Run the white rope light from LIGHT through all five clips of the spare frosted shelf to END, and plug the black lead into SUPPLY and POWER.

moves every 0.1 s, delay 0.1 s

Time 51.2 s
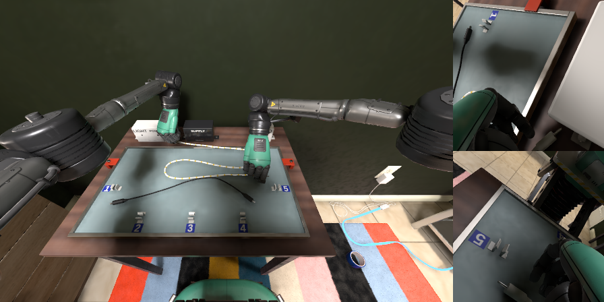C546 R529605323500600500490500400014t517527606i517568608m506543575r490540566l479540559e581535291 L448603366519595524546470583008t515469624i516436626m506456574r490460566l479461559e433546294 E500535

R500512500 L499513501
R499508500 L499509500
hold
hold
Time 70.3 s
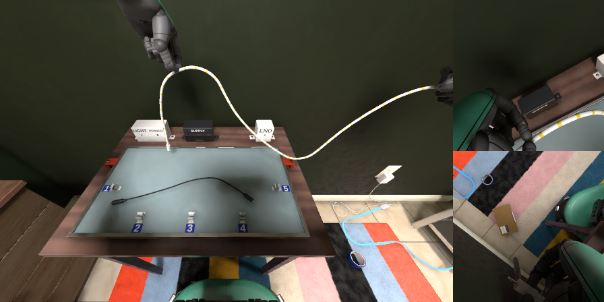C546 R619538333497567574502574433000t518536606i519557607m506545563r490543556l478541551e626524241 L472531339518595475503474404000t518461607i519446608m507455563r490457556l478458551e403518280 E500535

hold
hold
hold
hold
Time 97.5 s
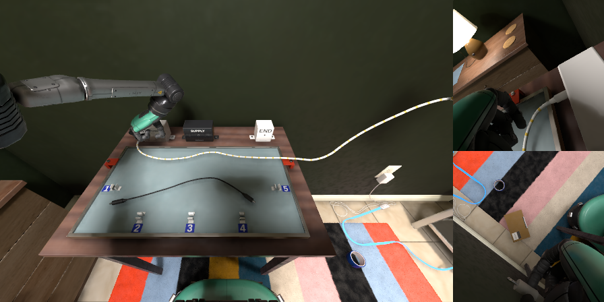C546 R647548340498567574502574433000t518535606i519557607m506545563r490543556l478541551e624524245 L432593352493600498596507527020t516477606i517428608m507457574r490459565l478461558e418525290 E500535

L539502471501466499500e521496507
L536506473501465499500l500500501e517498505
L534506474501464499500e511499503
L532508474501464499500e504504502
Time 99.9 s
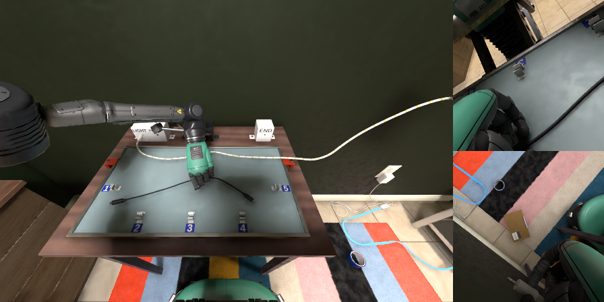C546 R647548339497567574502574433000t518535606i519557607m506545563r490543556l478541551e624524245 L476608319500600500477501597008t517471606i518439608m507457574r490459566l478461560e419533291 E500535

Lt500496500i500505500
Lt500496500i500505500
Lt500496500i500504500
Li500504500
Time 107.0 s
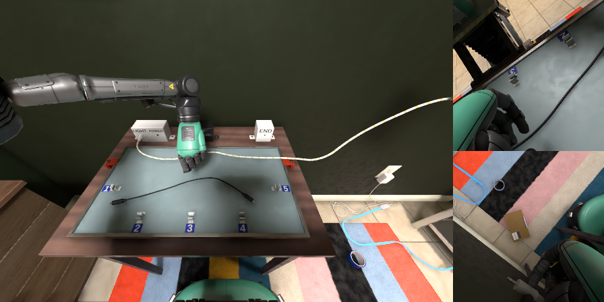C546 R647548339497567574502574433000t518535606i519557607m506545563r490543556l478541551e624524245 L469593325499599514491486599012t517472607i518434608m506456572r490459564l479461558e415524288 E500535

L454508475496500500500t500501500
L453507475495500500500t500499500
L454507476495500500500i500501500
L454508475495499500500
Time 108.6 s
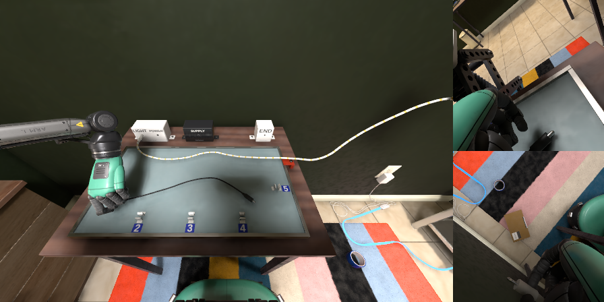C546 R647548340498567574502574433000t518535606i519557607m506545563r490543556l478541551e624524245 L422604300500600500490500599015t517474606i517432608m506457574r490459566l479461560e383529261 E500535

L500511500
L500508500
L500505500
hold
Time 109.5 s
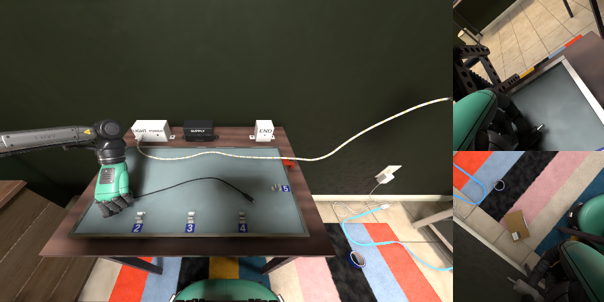C546 R647548340497567574502574433000t518535606i519557607m506545563r490543556l478541551e624524245 L422609300500600500490500600010t517471606i518436607m506457574r490459566l479461560e383531262 E500535

Li500504500
Li500504501
Lt500497501i500504501
Lt500497500i500504500
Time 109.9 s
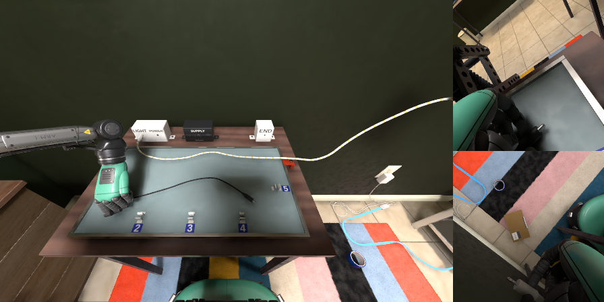C546 R647548340497567574502574433000t518535606i519557607m506545563r490543556l478541551e624524245 L422609300500600500490500600006t517469606i518440607m506457574r490459566l479461560e383531262 E500535

Lt500496500i500505500
Lt501498498i501503498
Lt502491495i502509495m500500497r500500497l500500498
Lt502484491i503515491
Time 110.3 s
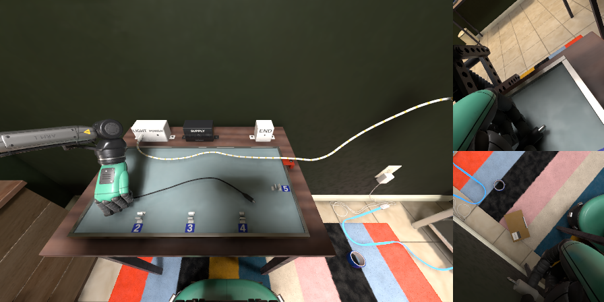C546 R647548340497567574502574433000t518535606i519557607m506545563r490543556l478541551e624524245 L422609300500600500490500600003t517467606i519442607m507457574r490459566l479461560e383531262 E500535

Lt502483490i503516490m500500497l501500497
Lt502482491i503516491m500500497r500500497l501499497
Lm500500497
Lm500500497r499500497l500500498
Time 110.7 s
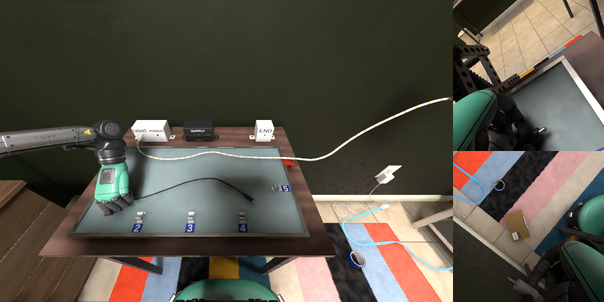C546 R647548340497567574502574433000t518535606i519557607m506545563r490543556l478541551e624524245 L422609300500600500490500599000t517465605i519444606m507456570r491459562l479460556e383531262 E500535

Lm500500497r499500497l500500498
hold
Lm500500497r500499497l500499498
hold
L500499500
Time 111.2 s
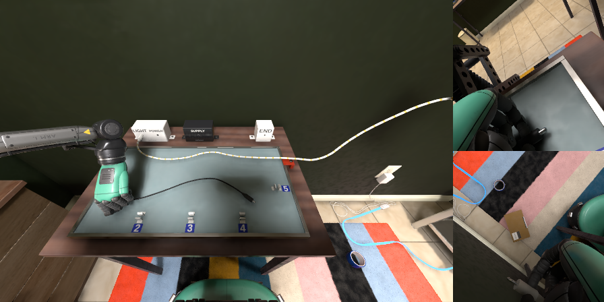C546 R647548340497567574502574433000t518535606i519557607m506545563r490543556l478541551e624524245 L422609300500600500490500600000t516465605i519444607m507456566r490459559l479460553e383531262 E500535

L500494500t504483490m500499498r500499498l500499498
L503489507500506500500
L506485519500517500500
L510486530500528500500e523487529
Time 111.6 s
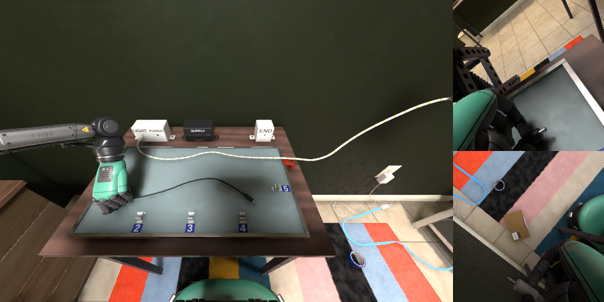C546 R647548339498567574502574433000t518535606i519557607m506545563r490543556l478541551e624524245 L422606301500600500493500600000t517465605i519443607m507456563r490458556l478459551e384530262 E500535

L512490536500534500500e529487533
L514497537500536500500e532489532
L514503537500537500500
L513510533501534500500
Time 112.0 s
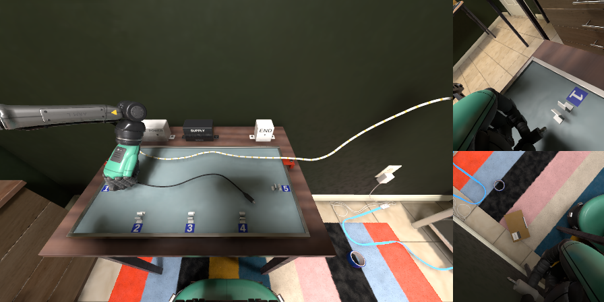C546 R647548339498567574502574433000t518535606i519557607m506545563r490543556l478541551e624524245 L427601314500600499538500593000t517464605i519443607m507455563r490458556l478459551e395526275 E500535

L510515527501527500500
L506516518501517500500
L503514508501508500500
L501510502
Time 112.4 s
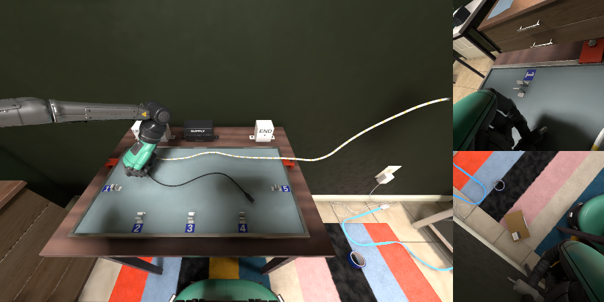C546 R647549340498567574502574433000t518535606i519557607m506545563r490543556l478541551e624524245 L431606326500600500570500571000t517464605i519443607m507455563r490458556l478459551e405528284 E500535

L500505500500501500500t504483491i504517489r500499500
hold
hold
Lt503487493i503513492
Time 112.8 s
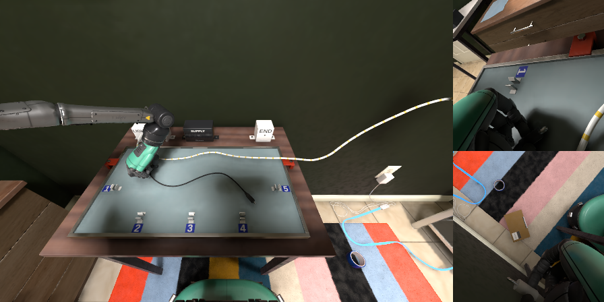C546 R647548340498567574502574433000t518535606i519557607m506545563r490543556l478541551e624524245 L432609327500600500572500569000t517465605i519443607m507455563r490457556l478459551e406529284 E500535

Lt501496498i501505498
Lt500501500i500500501
Lt500501500i500499500
Lt500502500i500499499
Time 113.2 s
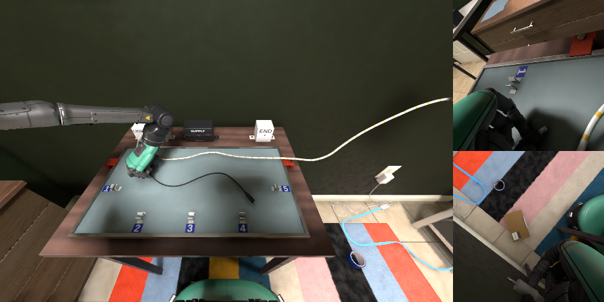C546 R647549340498567574502574433000t518535606i519557607m506545563r490543556l478541551e624524245 L432609327500600500572500569002t517466606i518443608m507455563r490457556l478459551e406529284 E500535

Lt500502500i500498499
Lt500506501i499494499m500500502r500501501l500501501
Lt499511501i498487500m500501506r500500503l501502503
Lt499509500m500502507r500501504l501502505
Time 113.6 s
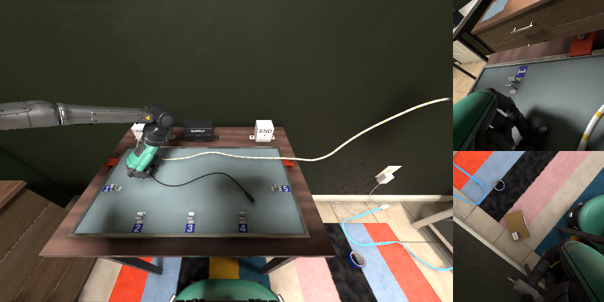C546 R647549340498567574502574433000t518535606i519557607m506545563r490543556l478541551e624524245 L432609327500600500572500569007t517469606i518439607m507455563r490457556l478459551e406529284 E500535

Lm500501507r500502507
Lt500502500i500498500m500500505
Lr500501505l500500502
Lm500499502r500500502
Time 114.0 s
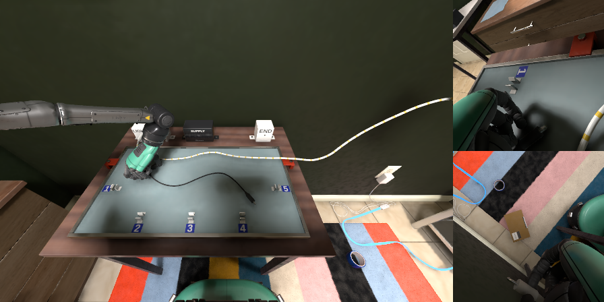C546 R647549340497567574502574433000t518535606i519557607m506545563r490543556l478541551e624524245 L432609327500600500572500569020t517478606i517428607m507457572r490460563l479461556e406529284 E500535

L500500500r500500502l500500502
hold
Ll500500502
L500500500
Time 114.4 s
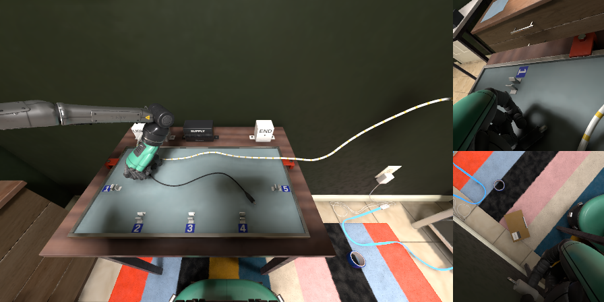C546 R647549340498567574502574433000t518535606i519557607m506545563r490543556l478541551e624524245 L432608327500600500572500569021t517478606i517428607m507456574r490460566l478461558e406528284 E500535

L500495500
L501489500500499500500
L507485504500493500500
L514484508500485500500
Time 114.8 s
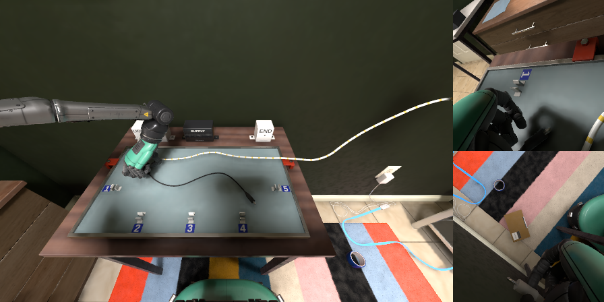C546 R647549340498567574502574433000t518535606i519557607m506545563r490543556l478541551e624524245 L432605327500600500571500570021t517478606i517428607m507456574r490460566l478461559e405527284 E500535

L522488513500476500500
L527495516500471500500
L530499518500468501500
L531499518501467500500
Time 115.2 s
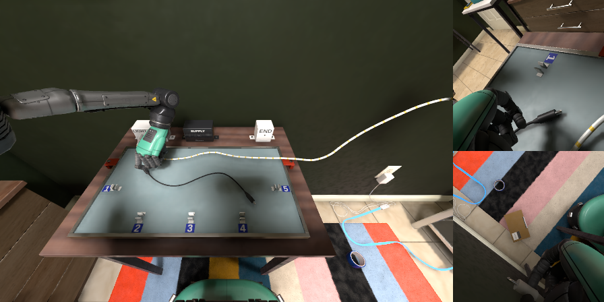C546 R647549340498567574502574433000t518535606i519557607m506545563r490543556l478541551e624524245 L442600333500600500542500591021t517478606i517428607m507456574r490460566l478461559e412529288 E500535

L530498517501467500500
L529498517501469500500
L525499515500473500500
L520499511500479499500
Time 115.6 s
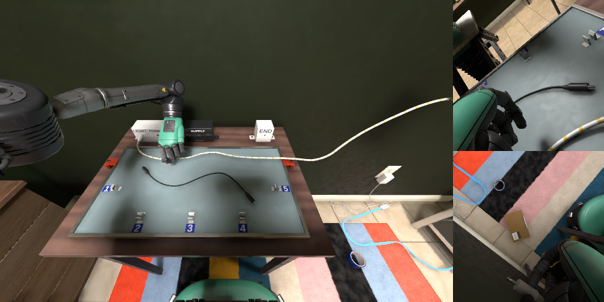C546 R647548340498567574502574433000t518535606i519557607m506545563r490543556l478541551e624524245 L454599340499600500496500600021t517478606i517428607m507456574r490460566l478461559e424534293 E500535

L511500506501488500500
hold
hold
hold
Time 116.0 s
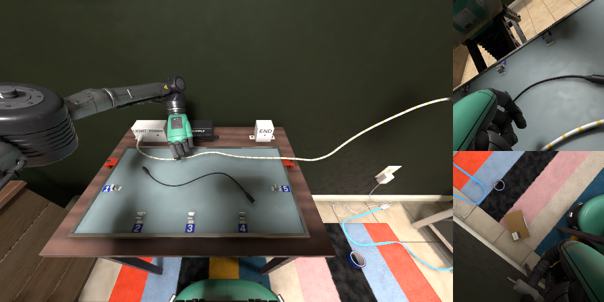C546 R647549340498567574502574433000t518535606i519557607m506545563r490543556l478541551e624524245 L458599342499600500481500598021t517478606i517428607m507456574r490460566l478461559e427536294 E500535

L499510500t500495500i500505500
L499519499e502502501
L500523499i500505500e503503501
L500519500i501505500
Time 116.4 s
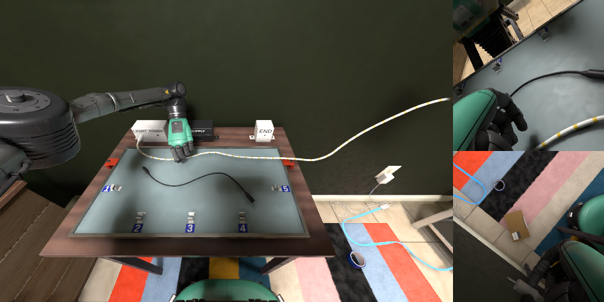C546 R647549340498567574502574433000t518535606i519557607m506545563r490543556l478541551e624524245 L458604342499600500481500598015t517474607i517432607m507456574r490460566l478461559e428537294 E500535

L500515500t501499500i501505500
L500510500t501498500i501505500
Lt500497500i500505500
Lt500496500i500505500
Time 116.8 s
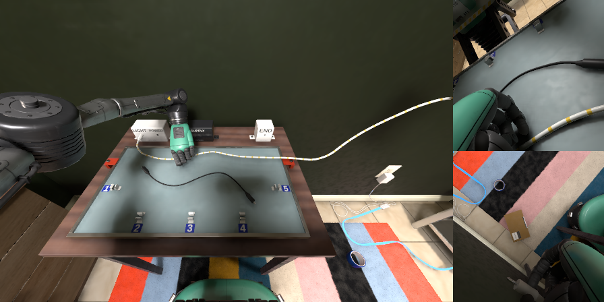C546 R647548339498567574502574433000t518535606i519557607m506545563r490543556l478541551e624524245 L458609342500600500481500598010t518472606i518438607m507456574r490460566l478461559e429539294 E500535

Lt500496500i500504500
Lt500496500i500504501
Lt500496500i500504501
Lt500496500i500504501
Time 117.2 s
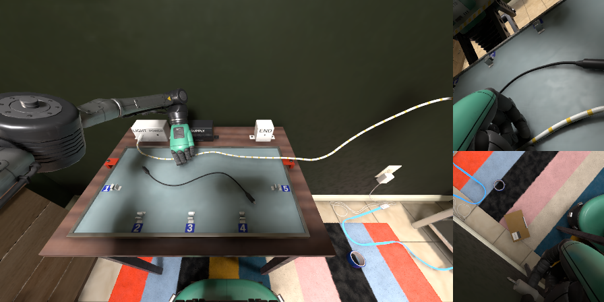C546 R647548339497567574502574433000t518535606i519557607m506545563r490543556l478541551e624524245 L458608342500600500481500598004t517468606i518443608m507456574r490460566l478461559e429539294 E500535

Lt500496500i500505500
L499502501t500497500i501505500
L499496501t500497500i501505500
L499489501t500497500i501505499
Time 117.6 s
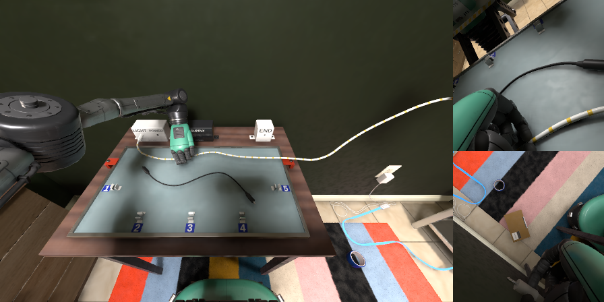C546 R647548339497567574502574433000t518535606i519557607m506545563r490543556l478541551e624524245 L458608342499600500481500598000t517464607i519447608m507456574r490460566l478461559e429539294 E500535

L500484500t500495499i501505498
L500484500t500497499i500502499
L500489500t501492495i501508494m500500499r500500499l501500499
Lt502484490i503515489m500500497r500500497l501500497
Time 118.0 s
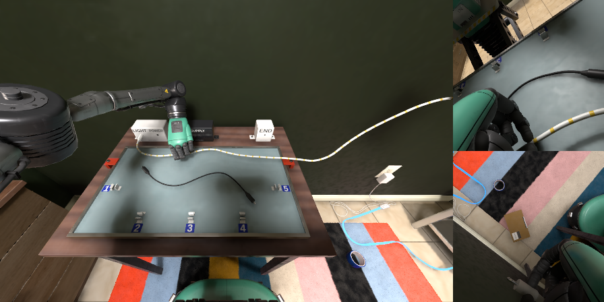C546 R647548339497567574502574433000t518535606i519557607m506545563r490543556l478541551e624524245 L458602342500600500481500598000t518464608i519448609m507456574r490460566l478461559e428536294 E500535

Lt503479485i505519484
Lt503479486m500500497r500500497
Lm500500497r500500497l500500498
Lm500500497l501499498
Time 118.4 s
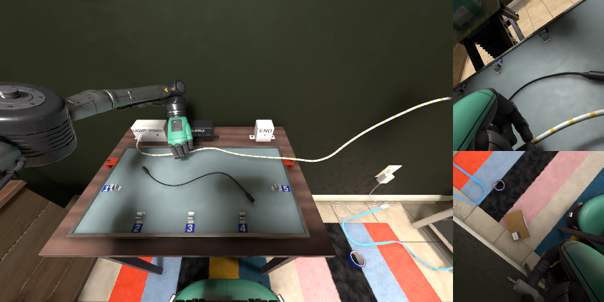C546 R647548339497567574502574433000t518535606i519557607m506545563r490543556l478541551e624524245 L458601342500600500481500598000t518463607i519448609m507456570r491460563l479461556e427535294 E500535

Lm500500497r500500497l501499498
Lm500500497r500500497l500499498
Lm500500497l500500498
R500503496 L497499497500505500500m500500497r499499497l500500498
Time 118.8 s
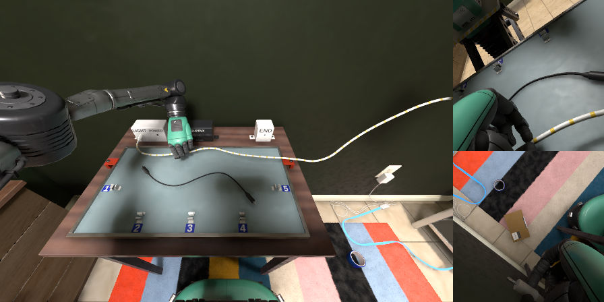C546 R647548339497567574502574433000t518535606i519557607m506545563r490543556l478541551e624524245 L458601342500600500481500598000t518463607i519448609m507456567r491460559l479460554e427535294 E500535

R502507491499500500500 L492495491500513500500m500500497l500499498
R499511485498500500500 L486490484500521500500m500499498
R493514481497500500500 L482486479500528500500r500499499
R487516479496500500500 L479485476499533500500r500498499l500499499
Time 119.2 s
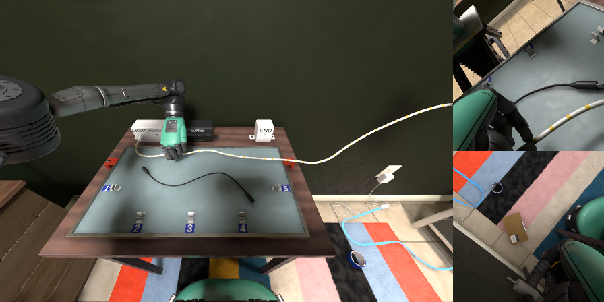C546 R646552335498568573502573432000t518535606i519557607m506545563r490543556l478541551e625526242 L454598337500600500504500600000t518463607i519448609m507455563r490459557l479459551e423532293 E500535

R485518477496501500500 L477487475499534500500
R483520475496501500500 L475490475499534500500
R480520474495500500500 L473493476499534500500e472481482
R477521473495500500500 L471497476499535500500e471482479
